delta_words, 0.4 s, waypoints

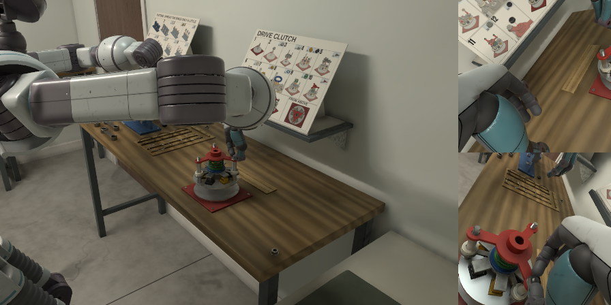R 20 555 1146, 0 100 0, -32 0 95, 3, tips 23 37 133, 28 68 135, 9 53 89. L -174 496 1411, 0 100 1, -100 0 -9, 44, tips 22 -26 153, 33 -90 155, 9 -90 155. Base. Camera 702, 0 42 91, 100 0 0

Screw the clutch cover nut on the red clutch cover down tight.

R right 2 down 1 near 1 cw 17 close 3t504527486i505475483m500500494 L right 0 open 1t500500500i500501500m500500500 B500500500
